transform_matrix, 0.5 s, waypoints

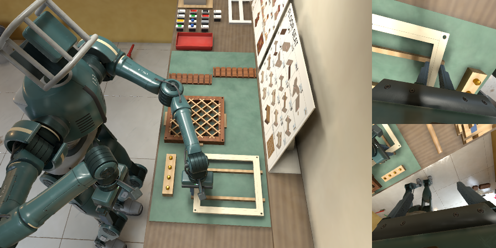R 360 -298 1188, 0 0 -100, 0 -100 0, 110. L 525 -64 891, 0 -1 -100, -97 -24 0, 24. Base. Camera 682 -624 2057, -20 58 -79, 95 30 -2
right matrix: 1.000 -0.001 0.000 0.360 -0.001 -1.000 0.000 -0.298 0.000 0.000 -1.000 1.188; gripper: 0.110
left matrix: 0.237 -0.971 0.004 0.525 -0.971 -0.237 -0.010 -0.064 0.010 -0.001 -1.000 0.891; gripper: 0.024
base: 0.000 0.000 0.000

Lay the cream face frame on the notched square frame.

right matrix: 1.000 -0.002 0.000 0.360 -0.002 -1.000 0.000 -0.298 0.000 0.000 -1.000 1.188
left matrix: 0.239 -0.971 0.006 0.494 -0.971 -0.239 -0.003 -0.020 0.004 -0.006 -1.000 0.922; gripper: 0.000
